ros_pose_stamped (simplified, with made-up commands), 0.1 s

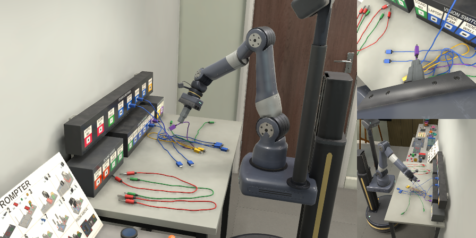R 468 -54 139, 35 44 -83, 78 -63 -1, 0. Base. Camera 92 1609 758, 21 -92 -34, -97 -24 3
pose: {position: {x: 0.4682, y: -0.0540, z: 0.1385}, orientation: {x: -0.863, y: -0.412, z: -0.263, w: 0.130}}
gripper: {position: 0.0000}
base: {forward: 0.0000, left: 0.0000, turn_left: 0.000}

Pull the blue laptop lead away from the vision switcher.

pose: {position: {x: 0.4535, y: -0.0298, z: 0.1267}, orientation: {x: -0.776, y: -0.556, z: -0.238, w: 0.177}}
gripper: {position: 0.0003}
base: {forward: 0.0001, left: 0.0000, turn_left: 0.000}
